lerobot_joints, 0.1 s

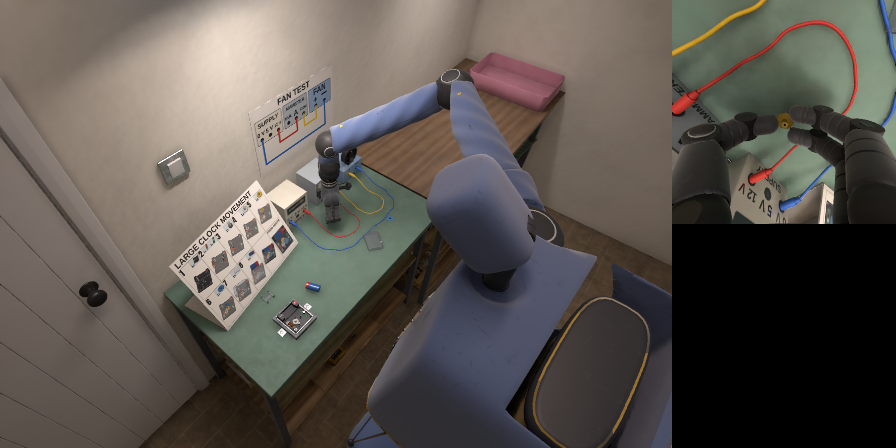R joints 98 46 -121 100 -65 1 -3, 757 -342 31, 0 -1 -100, -82 57 -1, 11, tips 0 -18 159, 15 15 160, -15 15 160. Torso joints 731. Base. Camera 2 434 1233, 44 -48 -76, -74 -68 -1
{"j1.pos": 98.0, "j2.pos": 45.8, "j3.pos": -120.7, "j4.pos": 99.8, "j5.pos": -64.7, "j6.pos": 0.7, "j7.pos": -2.7, "grip.pos": 7, "thumb_x.pos": 0.0, "thumb_y.pos": -18.3, "thumb_z.pos": 158.6, "index_x.pos": 15.2, "index_y.pos": 15.1, "index_z.pos": 159.8, "middle_x.pos": -15.2, "middle_y.pos": 15.4, "middle_z.pos": 159.7, "t1.pos": 731.1, "forward.pos": 0.0, "left.pos": 0.0, "turn_left.pos": 0.0}

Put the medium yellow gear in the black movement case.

{"j1.pos": 98.5, "j2.pos": 44.8, "j3.pos": -119.9, "j4.pos": 102.3, "j5.pos": -66.2, "j6.pos": -0.1, "j7.pos": 0.7, "grip.pos": 5, "thumb_x.pos": 0.0, "thumb_y.pos": -15.8, "thumb_z.pos": 157.5, "index_x.pos": 15.2, "index_y.pos": 13.4, "index_z.pos": 158.9, "middle_x.pos": -15.2, "middle_y.pos": 13.8, "middle_z.pos": 159.1, "t1.pos": 731.1, "forward.pos": 0.0, "left.pos": 0.0, "turn_left.pos": 0.0}
